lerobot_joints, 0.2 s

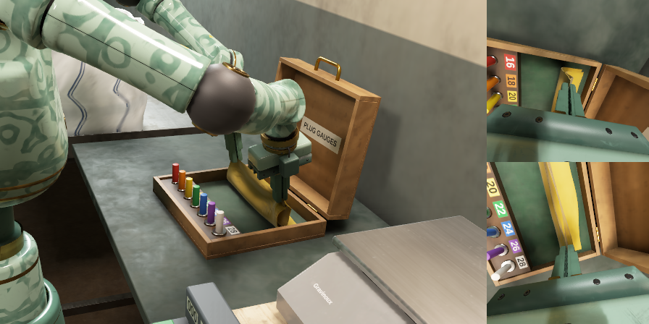R joints 66 35 -86 83 -133 70 -60, 525 -160 906, 20 19 -96, 98 1 21, 3. L joints 83 9 -114 72 93 -69 2, 523 46 905, 21 1 -98, 98 2 21, 2. Torso joints 431. Base. Camera -29 -1107 1426, 41 83 -39, 91 -42 7
{"right_j1.pos": 65.7, "right_j2.pos": 34.6, "right_j3.pos": -85.9, "right_j4.pos": 82.8, "right_j5.pos": -132.8, "right_j6.pos": 69.9, "right_j7.pos": -60.4, "right_grip.pos": 2, "left_j1.pos": 82.6, "left_j2.pos": 9.0, "left_j3.pos": -113.7, "left_j4.pos": 71.6, "left_j5.pos": 93.1, "left_j6.pos": -68.9, "left_j7.pos": 2.1, "left_grip.pos": 2, "t1.pos": 431.4, "forward.pos": 0.0, "left.pos": 0.0, "turn_left.pos": 0.0}

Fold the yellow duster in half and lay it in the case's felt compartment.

{"right_j1.pos": 64.1, "right_j2.pos": 33.9, "right_j3.pos": -86.8, "right_j4.pos": 81.1, "right_j5.pos": -130.0, "right_j6.pos": 71.2, "right_j7.pos": -62.3, "right_grip.pos": 5, "left_j1.pos": 79.7, "left_j2.pos": 8.5, "left_j3.pos": -113.2, "left_j4.pos": 69.7, "left_j5.pos": 96.8, "left_j6.pos": -69.9, "left_j7.pos": -0.7, "left_grip.pos": 0, "t1.pos": 431.4, "forward.pos": 0.1, "left.pos": -0.1, "turn_left.pos": 0.0}
